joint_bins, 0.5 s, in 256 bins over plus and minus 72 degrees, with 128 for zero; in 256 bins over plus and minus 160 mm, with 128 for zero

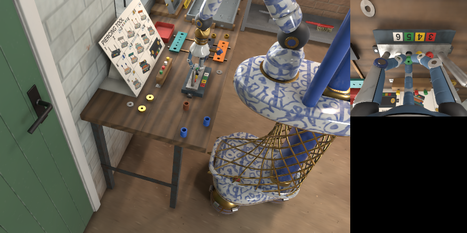R joints 4 36 -6 128 14 17 -82, 407 -53 833, 0 1 -100, 49 87 1, 12, tips 0 -14 147, 12 7 147, -11 7 146. Torso joints 572. Base. Camera 230 1047 1745, 16 -64 -75, -96 -29 5

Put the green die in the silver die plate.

128 132 129 126 128 128 129 0 128 128 128 128 128 128 128 129 129 128 128 128 128
